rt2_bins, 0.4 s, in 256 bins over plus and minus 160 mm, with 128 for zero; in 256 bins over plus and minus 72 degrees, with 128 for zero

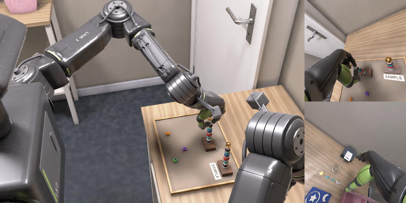R 573 -194 304, 0 0 -100, 100 0 0, 96, tips 15 -12 123, 21 106 124, 4 106 125, -13 107 122, -28 104 102. L 523 187 106, 0 0 -100, -87 -49 0, 3, tips 17 -31 106, 20 -54 108, 6 -44 68, -10 -41 61, -21 -40 55. Base. Camera 271 -485 853, 9 73 -67, 98 -17 -5

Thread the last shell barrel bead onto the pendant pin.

0 128 128 128 128 128 128 0 128 128 128 128 128 128 128 128 128 128 128 128 128 128 128 128 128 138 128 128 128 244 128 130 128 128 123 130 128 128 128 128 128 128 128 128 128 128 128 128
